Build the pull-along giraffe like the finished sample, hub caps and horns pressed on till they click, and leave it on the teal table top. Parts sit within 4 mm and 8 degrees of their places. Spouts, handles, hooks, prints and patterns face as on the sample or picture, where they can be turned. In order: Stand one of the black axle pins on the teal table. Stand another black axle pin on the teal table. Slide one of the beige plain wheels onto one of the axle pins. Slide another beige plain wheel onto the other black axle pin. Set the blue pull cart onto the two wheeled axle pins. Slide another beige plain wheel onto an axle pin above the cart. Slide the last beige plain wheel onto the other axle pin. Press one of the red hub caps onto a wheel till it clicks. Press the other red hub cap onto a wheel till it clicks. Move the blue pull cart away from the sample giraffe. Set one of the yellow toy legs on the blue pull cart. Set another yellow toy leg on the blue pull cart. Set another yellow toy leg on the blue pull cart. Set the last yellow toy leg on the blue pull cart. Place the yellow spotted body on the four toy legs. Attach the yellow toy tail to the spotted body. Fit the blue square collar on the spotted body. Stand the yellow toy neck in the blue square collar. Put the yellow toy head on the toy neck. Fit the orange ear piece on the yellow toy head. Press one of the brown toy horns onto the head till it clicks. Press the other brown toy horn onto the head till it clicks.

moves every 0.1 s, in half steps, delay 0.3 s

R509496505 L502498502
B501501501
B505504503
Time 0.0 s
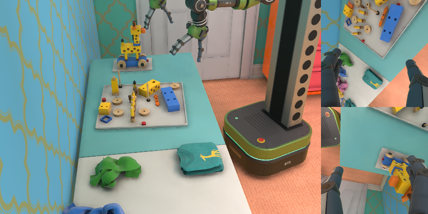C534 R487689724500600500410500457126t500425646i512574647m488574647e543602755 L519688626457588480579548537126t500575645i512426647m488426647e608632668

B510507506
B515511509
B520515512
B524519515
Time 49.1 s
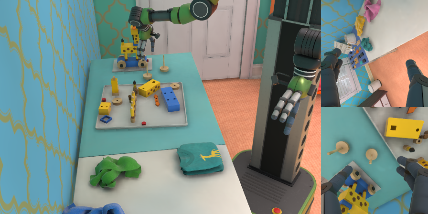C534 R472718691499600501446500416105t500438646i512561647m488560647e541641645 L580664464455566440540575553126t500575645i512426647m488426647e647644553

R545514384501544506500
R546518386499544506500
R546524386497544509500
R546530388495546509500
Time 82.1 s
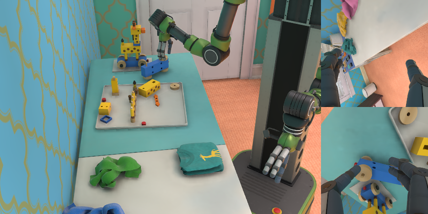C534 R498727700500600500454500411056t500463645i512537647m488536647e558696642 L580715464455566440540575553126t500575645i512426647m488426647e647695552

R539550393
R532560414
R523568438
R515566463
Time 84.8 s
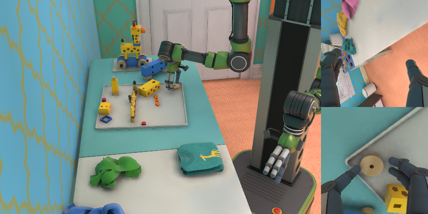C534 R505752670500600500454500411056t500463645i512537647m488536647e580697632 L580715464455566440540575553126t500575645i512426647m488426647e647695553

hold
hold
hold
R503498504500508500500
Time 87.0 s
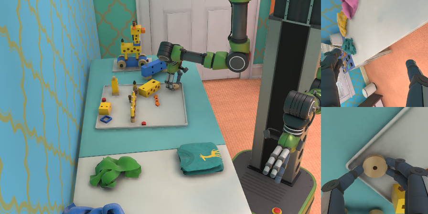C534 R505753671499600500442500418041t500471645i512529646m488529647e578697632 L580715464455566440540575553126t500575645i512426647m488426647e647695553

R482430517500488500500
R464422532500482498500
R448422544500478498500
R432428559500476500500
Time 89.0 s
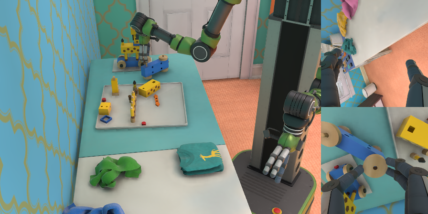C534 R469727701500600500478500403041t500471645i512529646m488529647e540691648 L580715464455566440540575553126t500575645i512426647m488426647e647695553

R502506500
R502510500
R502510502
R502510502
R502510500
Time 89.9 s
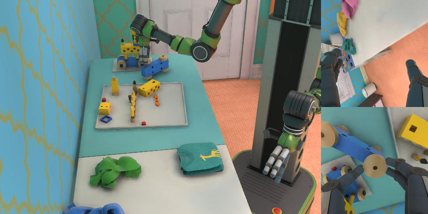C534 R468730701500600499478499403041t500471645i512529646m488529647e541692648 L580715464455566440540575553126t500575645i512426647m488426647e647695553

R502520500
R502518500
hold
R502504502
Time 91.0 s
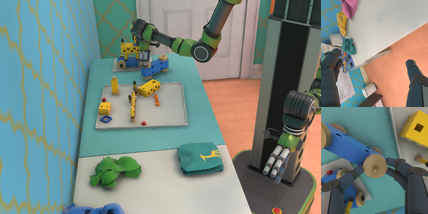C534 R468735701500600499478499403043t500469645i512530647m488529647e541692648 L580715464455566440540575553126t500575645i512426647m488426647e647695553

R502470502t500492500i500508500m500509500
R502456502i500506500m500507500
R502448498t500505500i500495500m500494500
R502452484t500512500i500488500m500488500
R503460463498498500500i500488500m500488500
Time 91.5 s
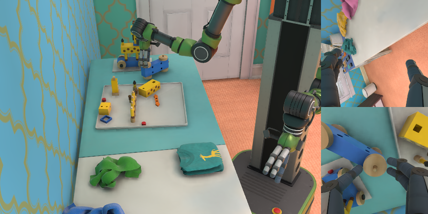C534 R469731701500600499478499403057t500463645i512537647m488537647e541692648 L580715464455566440540575553126t500575645i512426647m488426647e647695553

R504470433498492500500t500511500i500488500m500488500
R504478404500488500500t500503499i500498499m500497499
R503484382500484500500t500508498i500494498m500493498
R503490370500482500500t500501500i500499500m500498500
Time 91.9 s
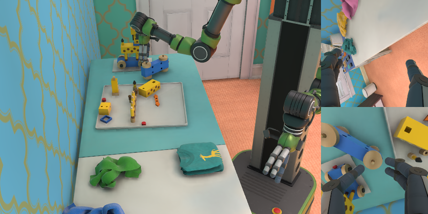C534 R469724695500600499479499402032t500475645i512525647m488524647e541692646 L580715464455566440540575553126t500575645i512426647m488426647e647695553

R502494366500482500500t500505499i500495499m500494499
R504498366500482500500t500500501i500499501m500499501
R504502366498482500500t500502500i500499500m500498500
R504506366498480500500t500508498i500494499m500494498
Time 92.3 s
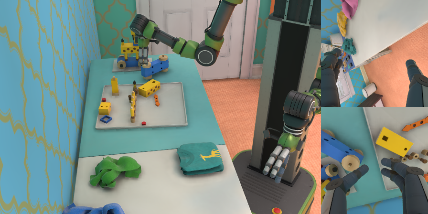C534 R469722677500600500488500401024t500479644i512521646m488520646e546694639 L580715464455566440540575553126t500575645i512426647m488426647e647695553

R504508364498480500500t500501500i500499500m500499500
R502510364498480500500t500497502i500500501m500502501
R502514366498482500500t500495502
R502518366498482500500
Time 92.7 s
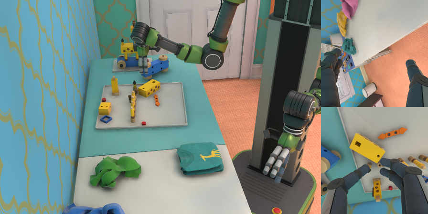C534 R469723653500600500499500400015t500485644i512517645m488515645e551695634 L580715464455566440540575553126t500575645i512426647m488426647e647695553

R503522368498482500500
R503524368498480500500m500501500
R503530370498480500500
R503536372498480500500
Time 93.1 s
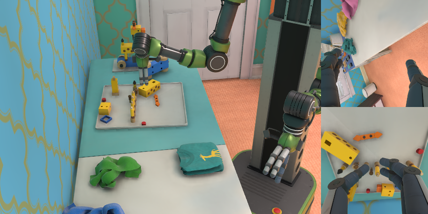C534 R469726629500600500511500401021t500480645i512519647m488518647e551695629 L580715464455566440540575553126t500575645i512426647m488426647e647695553

R503542386498482500500
R502546403498484500500
R501550425498488500500
R502554445500492500500
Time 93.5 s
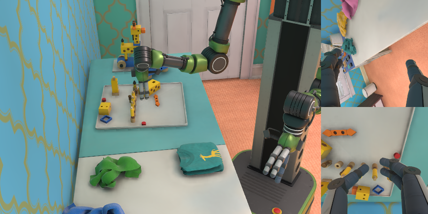C534 R469732604500600500524500403022t500480646i512519647m488519647e549694624 L580715464455566440540575553126t500575645i512426647m488426647e647695553

R503554465
R501550482
R501534494498498500500
hold
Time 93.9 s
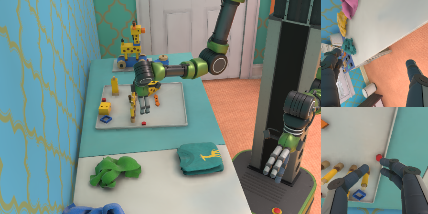C534 R469741593500600500529500404022t500480646i512519647m488519647e548694621 L580715464455566440540575553126t500575645i512426647m488426647e647695553

hold
hold
hold
R500506502
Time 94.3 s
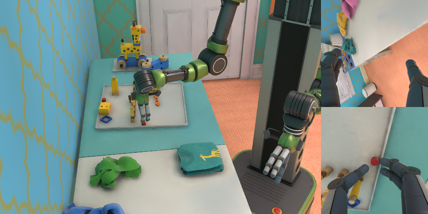C534 R469746592500600500530500405022t500480646i512519647m488519647e548694621 L580715464455566440540575553126t500575645i512426647m488426647e647695553

R501514504500502502500
R501520504
R500520502
R500516500
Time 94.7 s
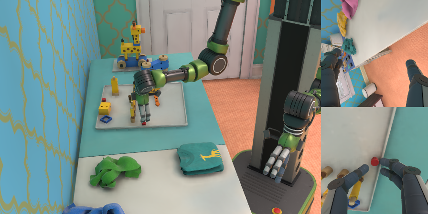C534 R469748592500600500529500404022t500480646i512519647m488519647e548694621 L580715464455566440540575553126t500575645i512426647m488426647e647695553

R500512502
R499508506
R498504512
R498500514
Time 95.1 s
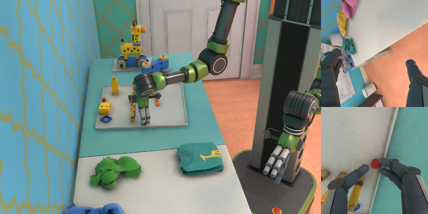C534 R469751592499600500529500404022t500480646i512519647m488519647e548694621 L580715464455566440540575553126t500575645i512426647m488426647e647695553

R496498517
R496498517
R496498517
R496498517
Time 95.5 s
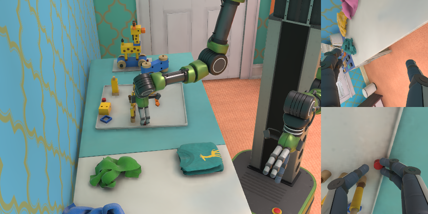C534 R468751594499600500529500404022t500480646i512519647m488519647e548694621 L580715464455566440540575553126t500575645i512426647m488426647e647695553

R496498517
R496498517
R498498514
R501494508
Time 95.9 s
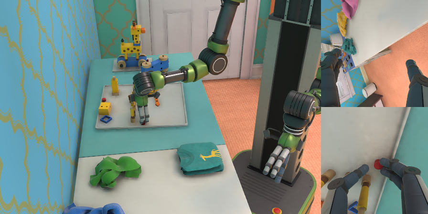C534 R467751597499600500529500404022t500480646i512519647m488519647e548694622 L580715464455566440540575553126t500575645i512426647m488426647e647695553

R502490500
R505490491
R506492487
hold
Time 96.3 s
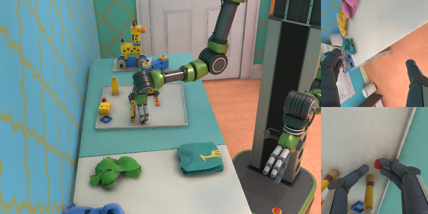C534 R467751599499600500529500404022t500480646i512519647m488519647e548694623 L580715464455566440540575553126t500575645i512426647m488426647e647695553

R503496495
hold
hold
hold
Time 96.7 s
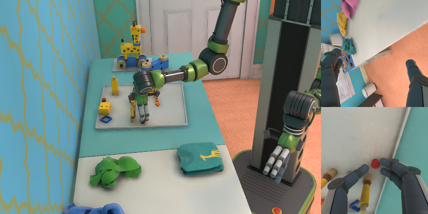C534 R467750597499600500529500404022t500480646i512519647m488519647e548694622 L580715464455566440540575553126t500575645i512426647m488426647e647695553

R500498500500498500500t500497500i500503500m500502500
R498500500
R498508502t500498500i500502500m500502500
R500516502t500505500i500495500m500495500
R502518502t500505500
R502516502t500505500i500495500m500494500
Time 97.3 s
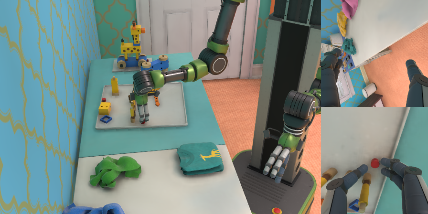C534 R467750597499600500530500405026t500477646i512521647m488521647e548694622 L580715464455566440540575553126t500575645i512426647m488426647e647695553

Rt500505500i500495500m500494500
Rt500505500i500495500m500494500
Rt500503500i500494500m500494500
Rt500503499i500497499m500498499
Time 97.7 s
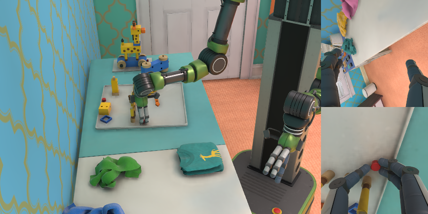C534 R467753597500600500530500405014t500483646i512515647m488514647e548694622 L580715464455566440540575553126t500575645i512426647m488426647e647695553

Rt500508496i500495497m500495497
Rt500512494i500492496m500492496
Rt500512495i500491496m500491496
R502496500
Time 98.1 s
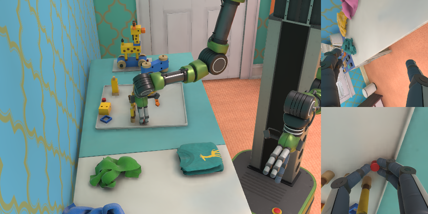C534 R467753597499600500530500405011t500485646i512514647m488512647e548694622 L580715464455566440540575553126t500575645i512426647m488426647e647695553

R502484500t500510496i500490496m500490496
R503468504
R504450512
R506442523500502498500
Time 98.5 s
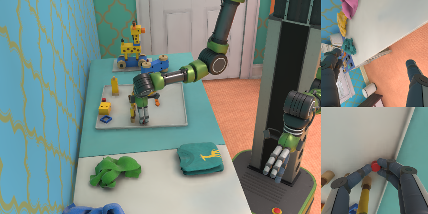C534 R467753597500600500530500405009t500486645i512514647m488512647e548694622 L580715464455566440540575553126t500575645i512426647m488426647e647695553

R508438539500504498500
R511438557500506500500
R515440575500508500500
R518444590500510500500
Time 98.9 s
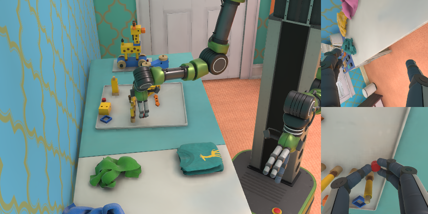C534 R468744600500600500529500404009t500486645i512514646m488512647e549694623 L580715464455566440540575553126t500575645i512426647m488426647e647695553

R522448606500512500500
R523452616502512500500
R525458624502512500500
R525464626502512500500
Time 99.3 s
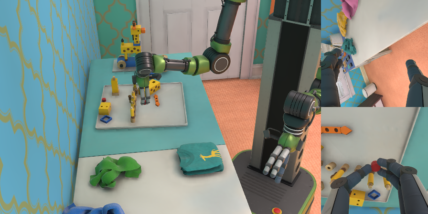C534 R470734615500600499524499403009t500486645i512514646m488512647e553696628 L580715464455566440540575553126t500575645i512426647m488426647e647695553

R525468628502512500500
R525472628502512500500
R527476627502512500500
R527478629500512500500
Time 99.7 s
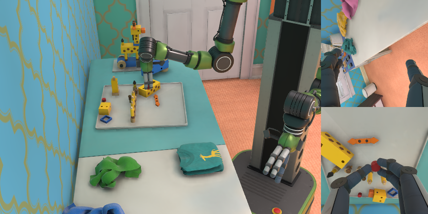C534 R474727636500600499517499401009t500486645i512514646m488512647e559697632 L580715464455566440540575553126t500575645i512426647m488426647e647695553

R527482629500512500500
R525484630502512500500
R525486630502510500500
R525488630502510500500
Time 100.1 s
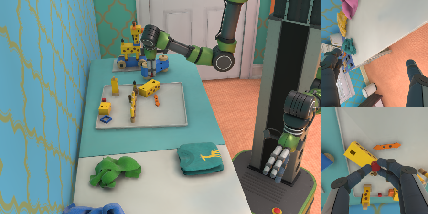C534 R479723659500600499509499400009t500486645i512514646m488512647e561697635 L580715464455566440540575553126t500575645i512426647m488426647e647695553

R526492632502512500500
R526494632502512500500
R526496632502512500500
R527498629502512500500
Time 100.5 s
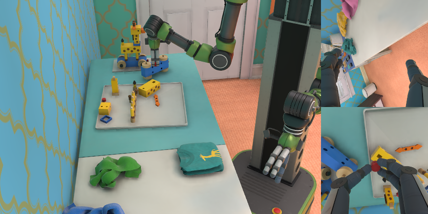C534 R483721681500600499503499400009t500486645i512514646m488512647e559697638 L580715464455566440540575553126t500575645i512426647m488426647e647695553

R525502628502512500500
R524506622502510500500
R522512606502508500500
R519516584
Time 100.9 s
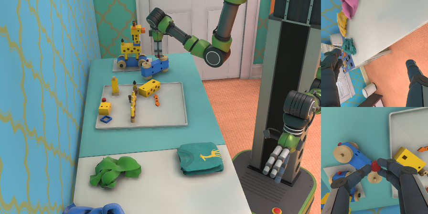C534 R487721704501600499495499400009t500486645i512514646m488512647e554695644 L580715464455566440540575553126t500575645i512426647m488426647e647695553

R512518553
R508520527502502502500
R506516511
R505512503
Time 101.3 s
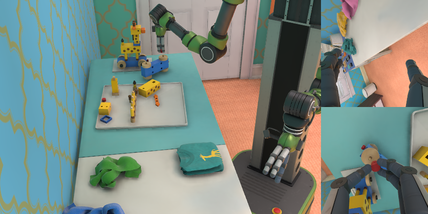C534 R490724720501600499492499400009t500486645i512514646m488512647e551694650 L580715464455566440540575553126t500575645i512426647m488426647e647695552

R502506500
Rt500509497
R502500500
hold
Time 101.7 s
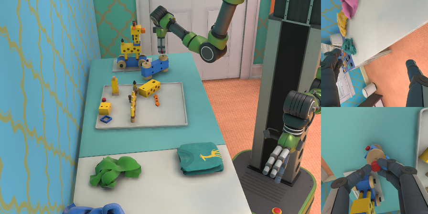C534 R490727721501600500491500400009t500486645i512514646m488512647e552694650 L580715464455566440540575553126t500575645i512426647m488426647e647695552

hold
R506502499498500500500t500513495i500488495m500488495
R508506499t500520490i500482492m500483492
R508510499t500522489i500481491m500481491
R506510499t500522489i500481491
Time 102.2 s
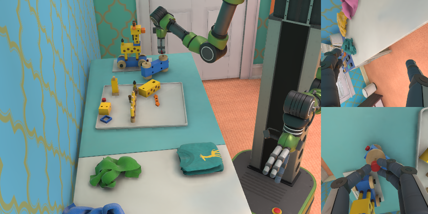C534 R490727721501600500491500400009t500486645i512513646m488512646e552694650 L580715464455566440540575553126t500575645i512426647m488426647e647695552

R504510499
R504510499
R502512500
R502516502
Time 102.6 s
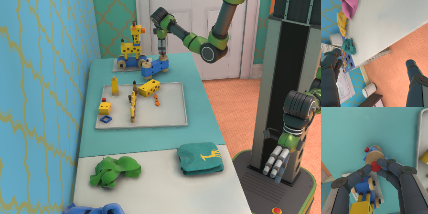C534 R491729721501600499491499400008t500487644i512513646m488511646e552694649 L580715464455566440540575553126t500575645i512426647m488426647e647695552

R502516502
R502518502
R504522499
R504526499
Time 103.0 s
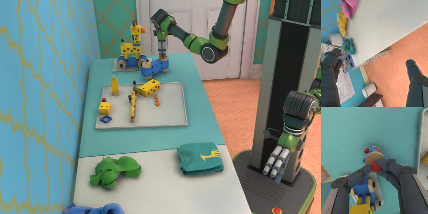C534 R491731721501600499491499400008t500487644i512512646m488511646e553694649 L580715464455566440540575553126t500575645i512426647m488426647e647695552

hold
hold
Rt500522488i500482492
hold
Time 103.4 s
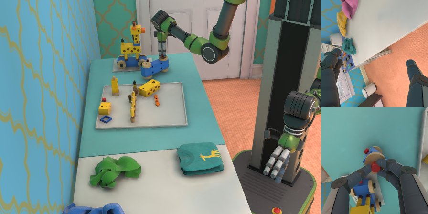C534 R491732721500600500491500400007t500487644i512512645m488511646e553695649 L581715464455566440540575553126t500575645i512426647m488426647e647695553

hold
R502508500
R502498500t500517492i500486495m500487495
R502496500t500506498i500495499m500495499
Rt500499500i500500499m500501500
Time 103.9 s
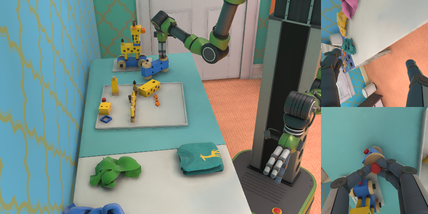C534 R491733721500600500491500400007t500487644i512512645m488510645e553695649 L581715464455566440540575553126t500575645i512426647m488426647e647695553

Rt500498500i500501499m500502499
R502496500t500497499i500502499m500503499
R502484502t500497500i500503500m500504500
R502470500t500494501i500506501m500508501
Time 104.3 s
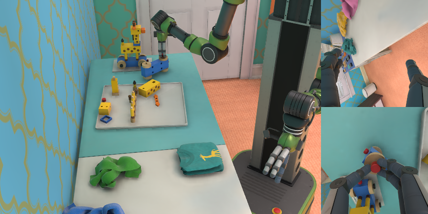C534 R491732721501600499491499400012t500484644i512515645m488512645e553695649 L580715464455566440540575553126t500575645i512426647m488426647e647695552

R497458496500498500500t500494501m500507501
R490452487500496500500t500497501i500502501m500503501
R471450470500488500500t500504500i500497500m500497500
R454452450498480500500t500502501i500499501m500499501
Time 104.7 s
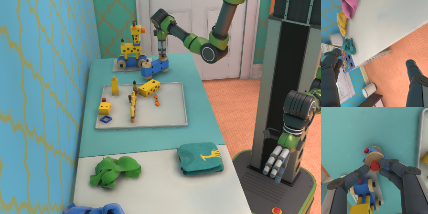C534 R491728720501600499491499400023t500479645i512519646m488519646e552694649 L580715464455566440540575553126t500575645i512426647m488426647e647695552

R435456433498470500500t500504499i500497499m500496499
R425460420500464500500t500499500i500501500m500501500
R416466411500458502500
R413474408500456502500
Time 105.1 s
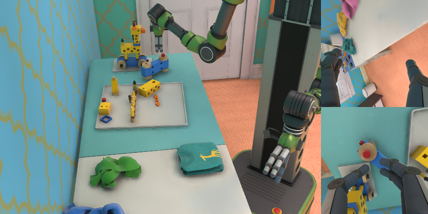C534 R482719711501600499505499400019t500481645i512518646m488517646e549694649 L580715464455566440540575553126t500575645i512426647m488426647e647695552

R411482406498456502500t500499501
R411490406498456500500
R409496406498456502500
R411502406500456502500
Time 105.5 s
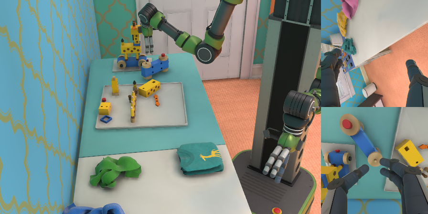C534 R468715697501600500527500404022t500480645i512519646m488518646e544693646 L580715464455566440540575553126t500575645i512426647m488426647e647695553

R411508406500456502500
R411514406498456502500
R411522408498456500500
R413526408498456502500
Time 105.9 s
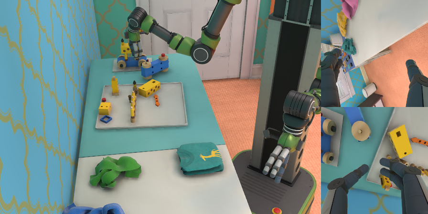C534 R450716679501600500555500416022t500480646i512519646m488519646e538691644 L580715464455566440540575553126t500575645i512426647m488426647e647695553

R416534409500456502500
R418542413498456502500
R423548418498458502500
R430554425498460502500
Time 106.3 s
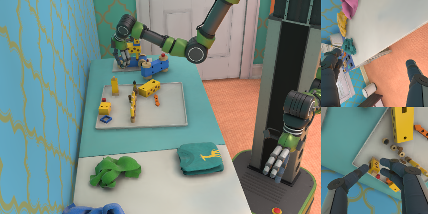C534 R436720665501600500573499431022t500480646i512519646m488519646e531688640 L580715464455566440540575553126t500575645i512426647m488426647e647695553

R438558434498462502500
R445562443498466502500
R457566456500472502500
R469568466500478502500
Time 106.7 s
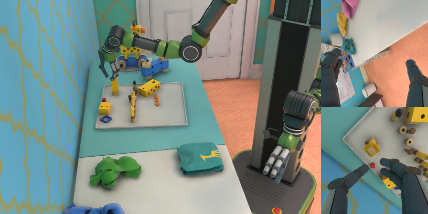C534 R423730651501600500587499452022t500480646i512519646m488519646e523685637 L580715464455566440540575553126t500575645i512426647m488426647e647695553

R483564480500486502500
R493554491
R499534496
hold
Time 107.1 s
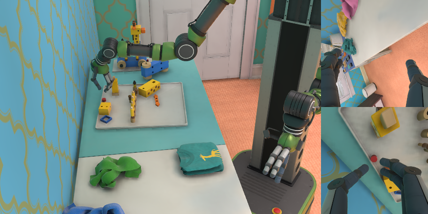C534 R416742644501600500594499465022t500480646i512519646m488519646e519682636 L580715464455566440540575553126t500575645i512426647m488426647e647695553

hold
hold
R503506504
R503514508500500502500
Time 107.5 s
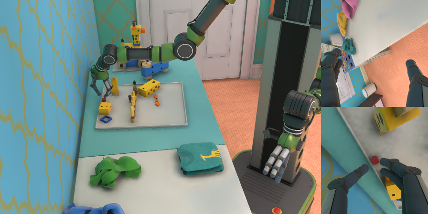C534 R416746644500600500594500466022t500480646i512519646m488519646e518682636 L580715464455566440540575553126t500575645i512426647m488426647e647695553

R503518506
R503518504
R502516502
R502512502
R508506499
